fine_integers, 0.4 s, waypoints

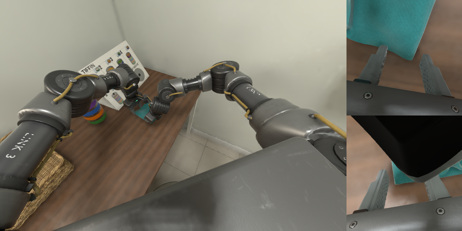R 567 -27 50, 42 27 -87, 63 -78 6, 47. L 655 42 48, 12 3 -99, -63 78 -5, 49. Base. Camera 120 -23 644, 56 -19 -81, -32 -95 0
56676,-2657,4975,-27506,-9949,-7629,4710,65532,4249,4808,-10131,28441,-224,4900,0,0,0

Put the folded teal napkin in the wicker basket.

56849,-2613,1500,-27567,-10002,-7671,4710,65615,4113,1322,-10131,28414,-483,4900,16,0,4
